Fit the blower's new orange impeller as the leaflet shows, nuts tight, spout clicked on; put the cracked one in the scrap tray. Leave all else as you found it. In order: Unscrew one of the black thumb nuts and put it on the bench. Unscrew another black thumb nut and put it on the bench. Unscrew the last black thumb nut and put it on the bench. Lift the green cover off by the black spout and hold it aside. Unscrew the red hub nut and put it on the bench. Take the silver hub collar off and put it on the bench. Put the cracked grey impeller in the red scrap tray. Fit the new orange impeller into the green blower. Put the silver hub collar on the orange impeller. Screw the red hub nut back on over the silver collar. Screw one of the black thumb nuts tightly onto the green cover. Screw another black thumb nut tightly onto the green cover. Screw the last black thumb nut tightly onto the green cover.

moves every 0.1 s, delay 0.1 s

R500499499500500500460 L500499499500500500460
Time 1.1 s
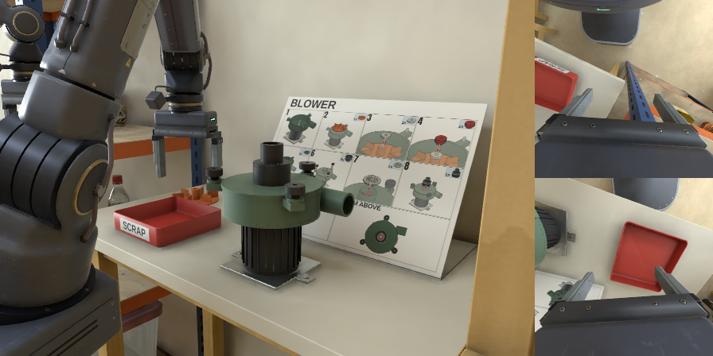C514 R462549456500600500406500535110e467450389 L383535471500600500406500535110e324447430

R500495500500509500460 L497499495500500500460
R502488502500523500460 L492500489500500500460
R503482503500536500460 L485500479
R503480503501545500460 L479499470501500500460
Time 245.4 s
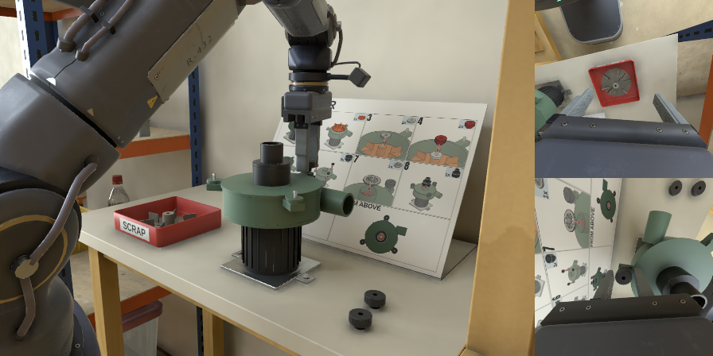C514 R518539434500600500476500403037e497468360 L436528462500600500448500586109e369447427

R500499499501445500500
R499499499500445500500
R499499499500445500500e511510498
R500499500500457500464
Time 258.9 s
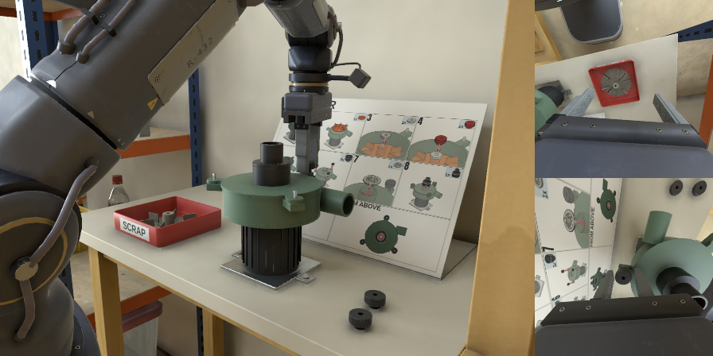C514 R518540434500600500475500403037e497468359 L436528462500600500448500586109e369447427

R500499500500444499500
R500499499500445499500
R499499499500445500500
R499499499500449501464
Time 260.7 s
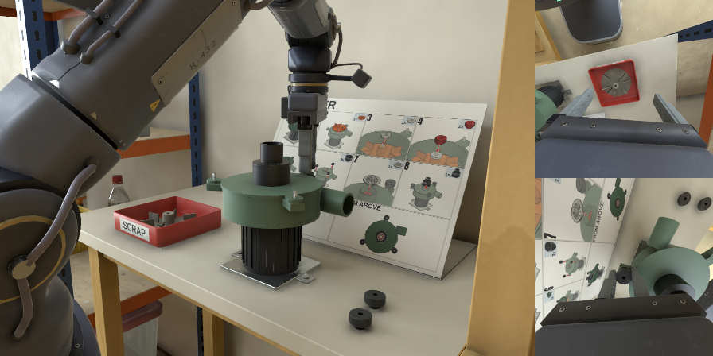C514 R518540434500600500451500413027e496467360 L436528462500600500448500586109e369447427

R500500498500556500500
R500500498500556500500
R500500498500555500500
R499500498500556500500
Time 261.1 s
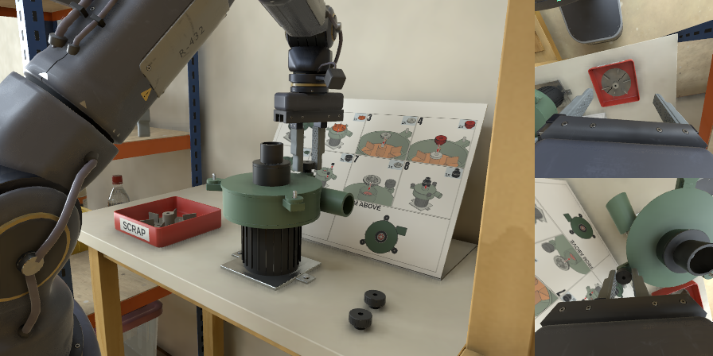C514 R518540434500600500402500479027e491464362 L436528463500600500448500586109e369447427

R499500498500556500500
R499500498500557500500
R499500498500556500500
R499500498500554500500
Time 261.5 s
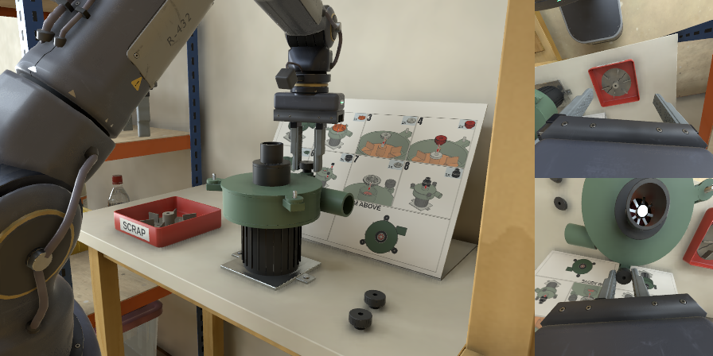C514 R518540434500600500419500559027e487462364 L436528462500600500448500586109e369447427

R499500498500556500500
R499500498500556500500
R499500498500556500500
R499500498500556500500
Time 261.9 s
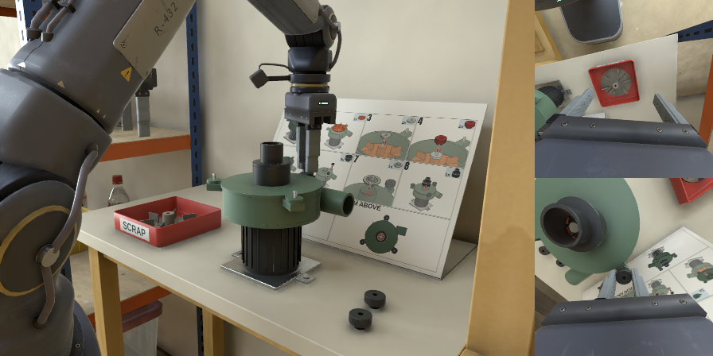C514 R518540434500600500491500600027e482461367 L436528462500600500448500586109e369447427

R499500498500556500500
R499500498500555500500
R499500499500556500500
R499500499500556500500
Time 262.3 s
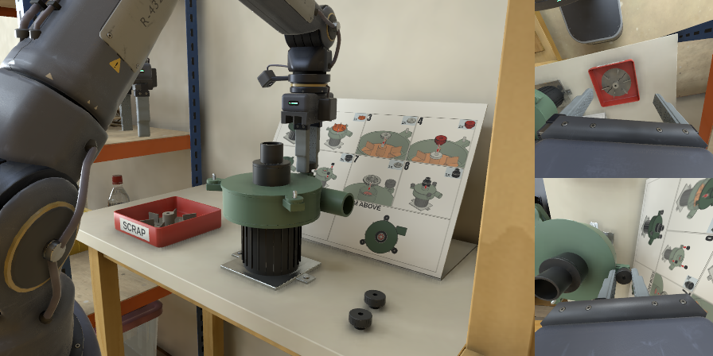C514 R518540434500600500569500573027e477460370 L436528462500600500448500586109e369447427

R499500499500555500500
R499500498500552500510
R499499498500533500500
hold
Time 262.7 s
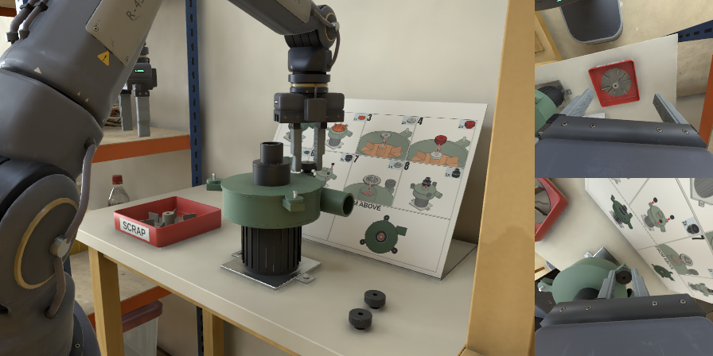C514 R518540434500600500599500511034e472460373 L436528463500600500448500586109e369447427

R500499499
hold
hold
hold
R499500499500476500500
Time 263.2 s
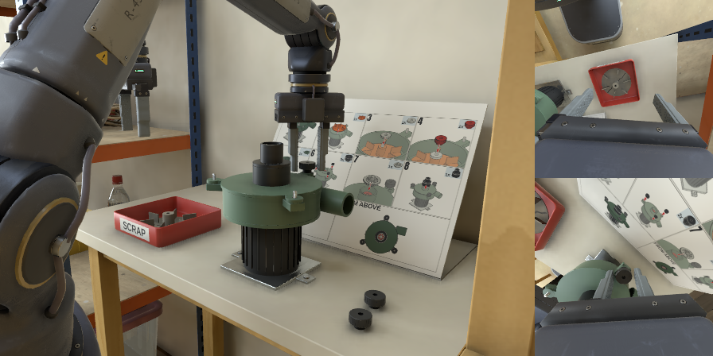C514 R518540434500600500599500510037e472460373 L436528462500600500448500586109e369447427

R499500499500453500500
R500499499500446500500
R500499499500444500500
R500500499500443500500
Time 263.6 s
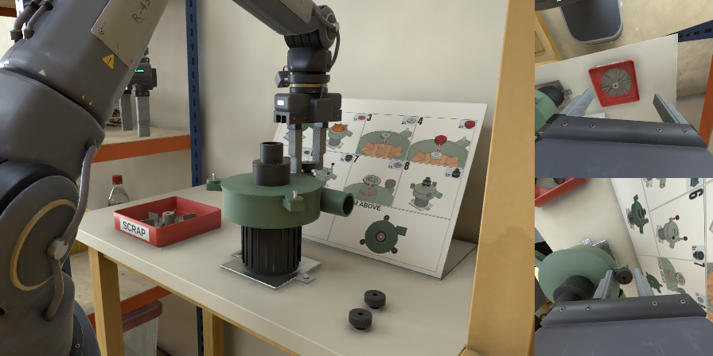C514 R518540434500600500571500570037e477460370 L436528462500600500448500586109e369447427

R500500499500444500500
R500499499500443500500
R499499499500444500500
R499499499500444500500
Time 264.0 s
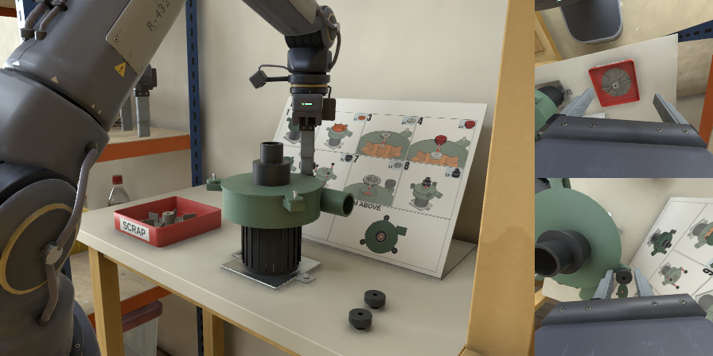C514 R518540434500600500494500600037e482461367 L436528462500600500448500586109e369447427

R499499499500443500500
R500499499500443500500
R500500499500443500500
R500500499500444500500
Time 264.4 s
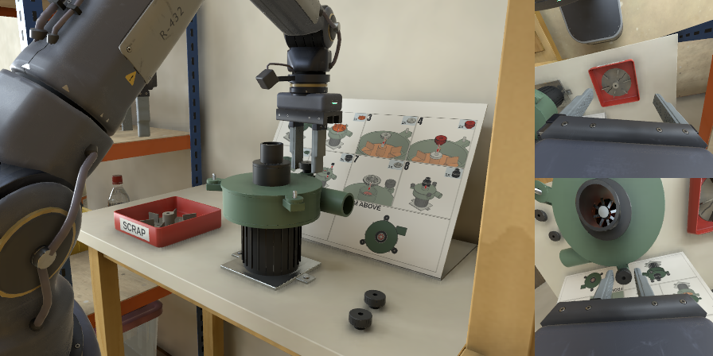C514 R518540434500600500421500561037e487462364 L436528462500600500448500586109e369447427

R499499499500443500500
R499499499500444500500
R500499499500445500500
R500500499500445500500
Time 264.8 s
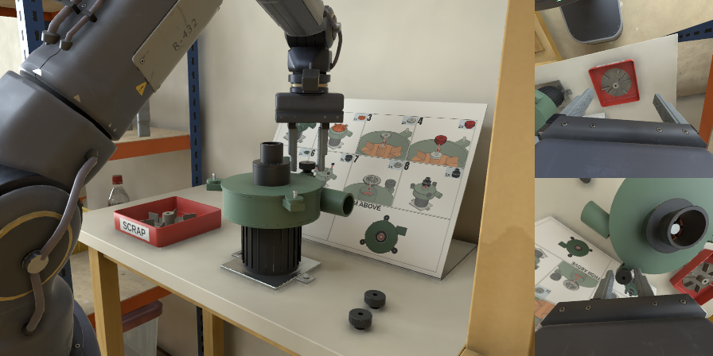C514 R518540434500600500402500480037e492464362 L436528462500600500448500586109e369447427

R500500499500444499500
R499499499500443499500
R499499499500444500500e512509496
R499500499500444500500
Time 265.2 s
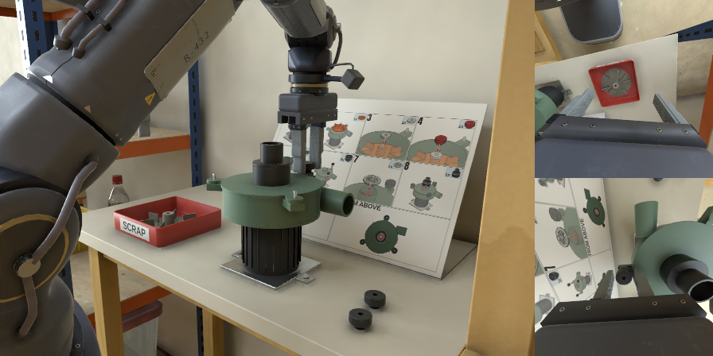C514 R518540434500600500451500413037e496467360 L436528462500600500448500586109e369447427

R500500499500447500463
R499499499500467500500
R499499499500489500500
hold
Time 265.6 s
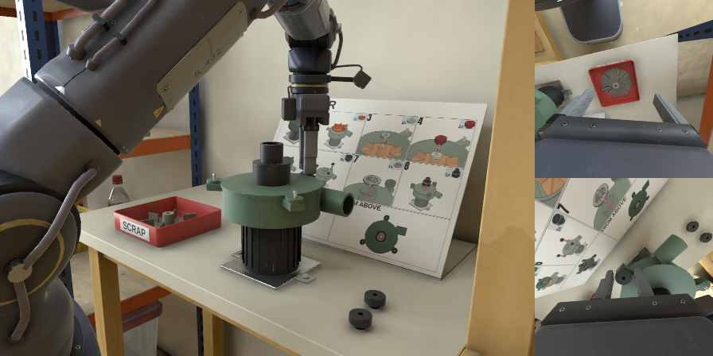C514 R518540434500600500510500401028e499469359 L436528462500600500448500586109e369447427

hold
hold
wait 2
R500499499500521500500
R500499499500543500500
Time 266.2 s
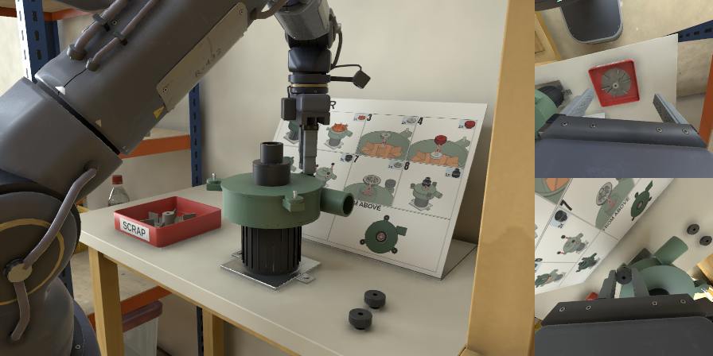C514 R518540434500600500506500400027e498469359 L436528462500600500448500586109e369447427

R500499499500550500500
R500499499500550500500
R500499498500550500500
R500499498500550500500
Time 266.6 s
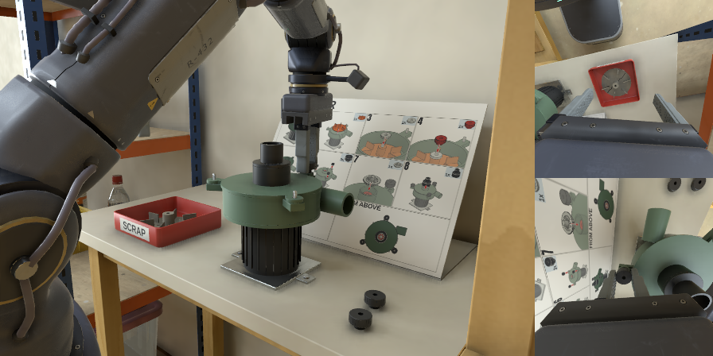C514 R518540434500600500436500423027e494466360 L436528462500600500448500586109e369447427

R500499498500550500500
R500499498500551500500
R500499498500550500500
R499499498500550500500
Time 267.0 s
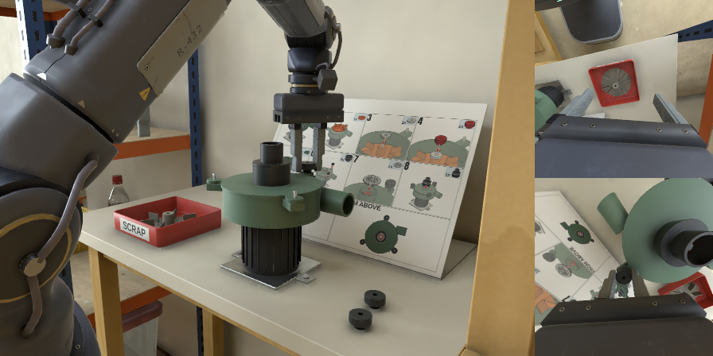C514 R518540434500600500401500489027e490464362 L436528463500600500448500586109e369447427

R499499498500551500500
R499499498500551500500
R499499498500550500500
R499499498500550500500
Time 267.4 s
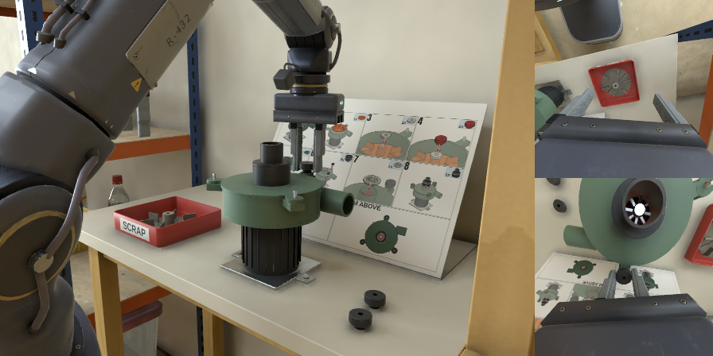C514 R518540434500600500421500561027e486462365 L436528463500600500448500586109e369447427

R499499498500550500500
R499499498500551500500
R499499498500551500500
R499499499500548500500
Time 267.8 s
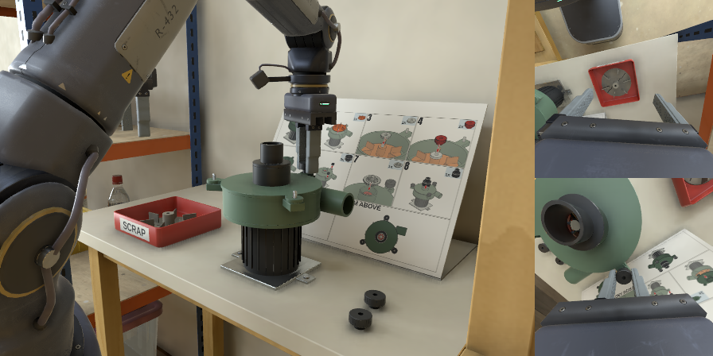C514 R518540434500600500485500599027e482461367 L436528462500600500448500586109e369447427

R499499499501539500500
R499499499501526500500
R499499499500516500500
R499499499500510500500
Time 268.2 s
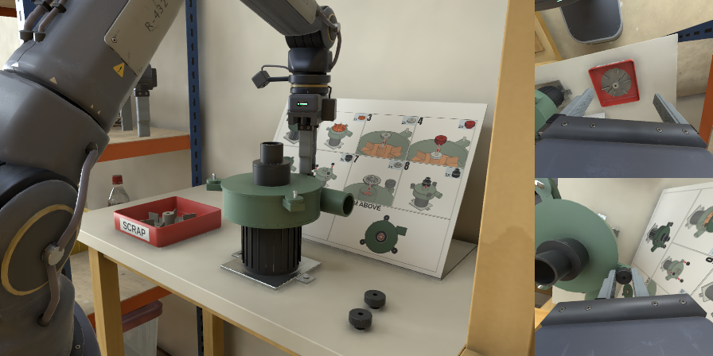C514 R518540434500600500535500594027e479461369 L436528462500600500448500586109e369447427

hold
hold
R499499499500502500515
hold
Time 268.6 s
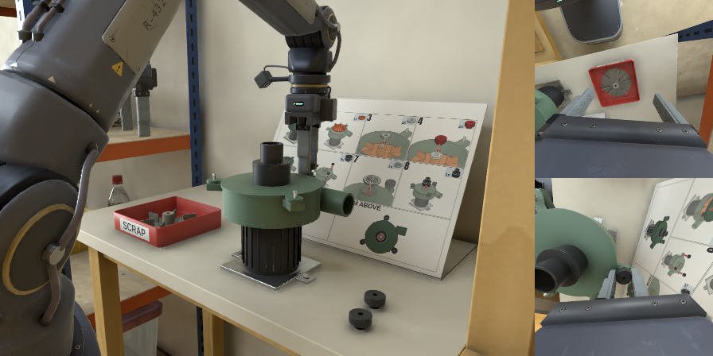C514 R518540434500600500540500592027e479461369 L436528462500600500448500586109e369447427

hold
hold
hold
hold
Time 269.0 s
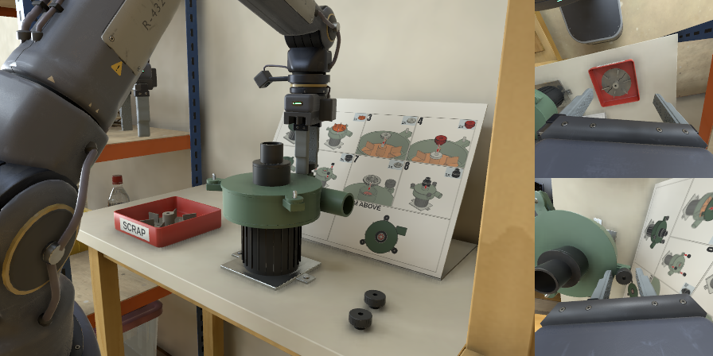C514 R518540434500600500541500591042e479461369 L436528462500600500448500586109e369447427

R500498499
R500491499
R500482497501498500500
R502473488501492500500
R504472477500486500500
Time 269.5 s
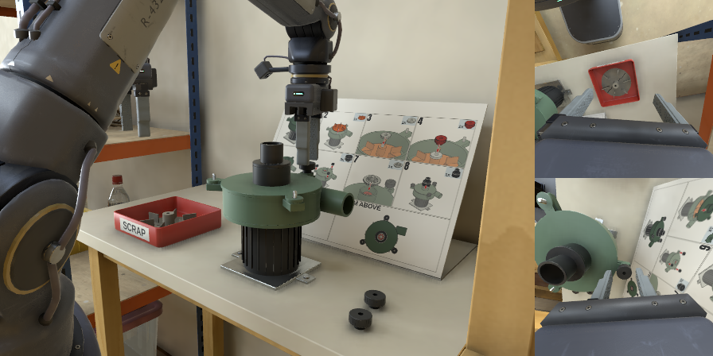C514 R518533432500600500536500593042e478459366 L436528463500600500448500586109e369447427

R507483464500482500500
R508498455500480500500
R509508452499480500500
R509513452499480500500
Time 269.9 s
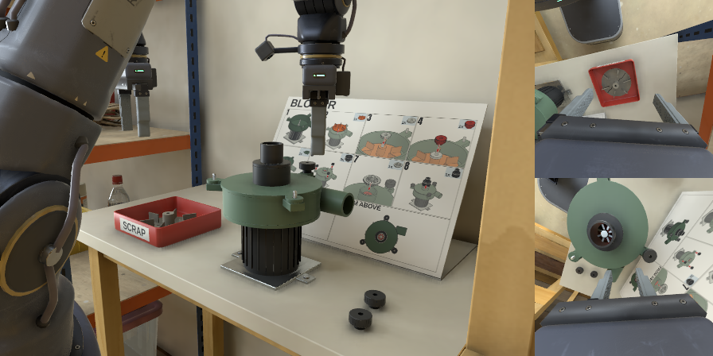C514 R521531414500600500508500600042e479453351 L436528462500600500448500586109e369447427

R509514453500480500500
R509514454500481500500
R509516454500481500500
R509518454500480500500
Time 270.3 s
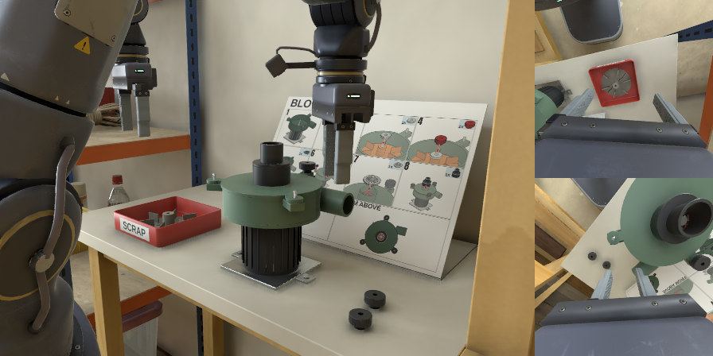C514 R525538394500600501478499598042e480450337 L436528462500600500448500586109e369447427

R508522457499480500500
R507528461499480500500
R506535467500480500500
R504539475500481500500
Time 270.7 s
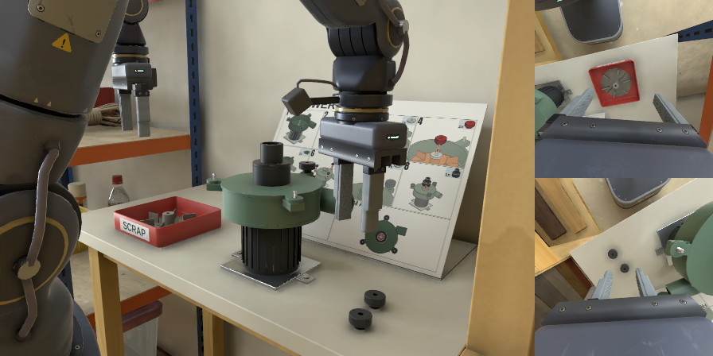C514 R528550377500600500450499586042e481450329 L436528462500600500448500586109e369447427

R502541484500482500500
R501540490500484499500
R500530496500490499500
R499519499
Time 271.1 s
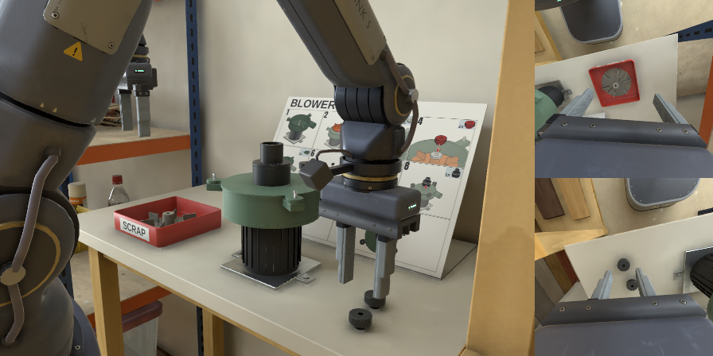C514 R529567372500600500432500573042e488454333 L436528462500600500448500586109e369447427

R500509500
hold
hold
hold
hold
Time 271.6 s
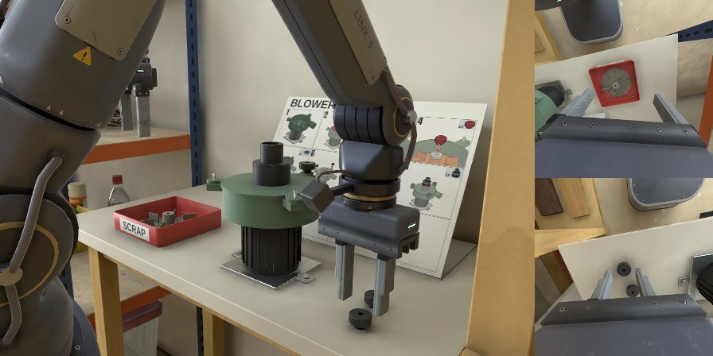C514 R529570372500600500431500573042e489455334 L436528462500600500448500586109e369447427

hold
R499499500
hold
R499499500
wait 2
R499508499
R499516499
R499516499
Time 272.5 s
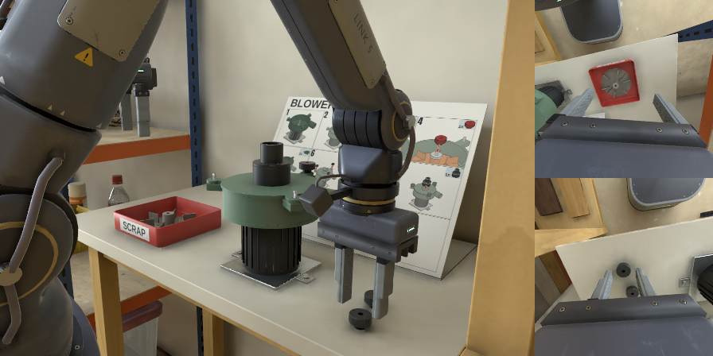C514 R529573373500600500431500573042e491456336 L436528462500600500448500586109e369447427

R499512499500500500460
R499506499500500500460
R499502500500500500460
R499499500
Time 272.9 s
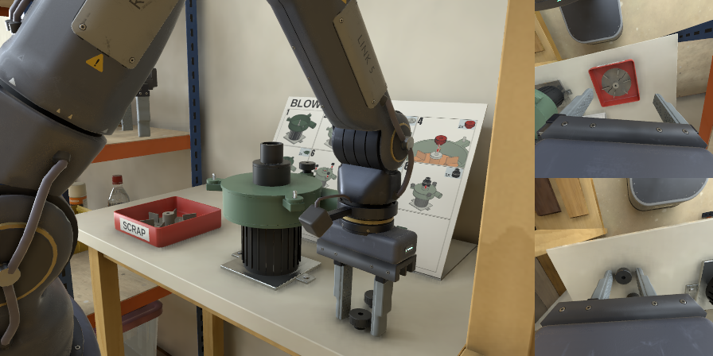C514 R529577372500600500431500573031e493457338 L436528462500600500448500586109e369447427

R500499499500500500470
R500499499
hold
hold
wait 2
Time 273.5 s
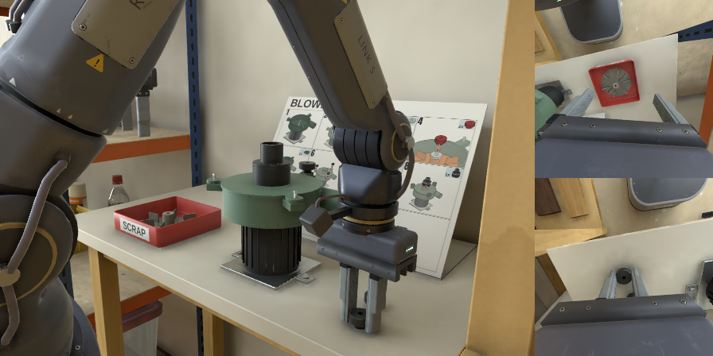C514 R529576372500600500431500573025e493457338 L436528462500600500448500586109e369447427

R499489500500497500500
R499478500500492500500
R499466500500477500500
R499456499500460500500
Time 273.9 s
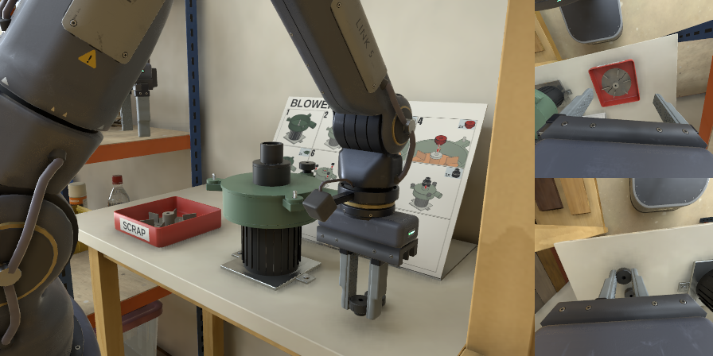C514 R529568373500600500420500559025e489454333 L436528462500600500448500586109e369447427

R499451500500452500500
R497450502500449500500
R493451506500448500500
R487454511500449500500
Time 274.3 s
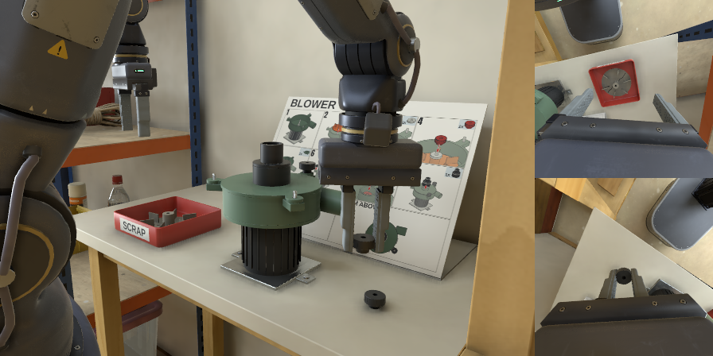C514 R528546374500600500401500488025e481450322 L436528462500600500448500586109e369447427

R479458518500448500500
R473465524500448500500
R468474529500448500500
R465481531500449500500
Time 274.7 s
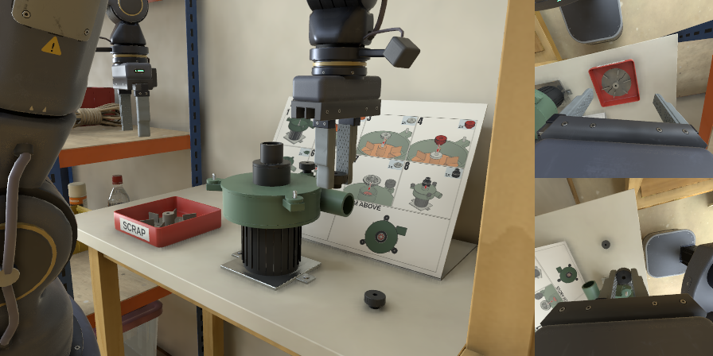C514 R517531384500600500439500421025e478449320 L436528462500600500448500586109e369447427

R465486532500450500500
R463488533500448500500
R462489534500448500500
R463489533500448500500
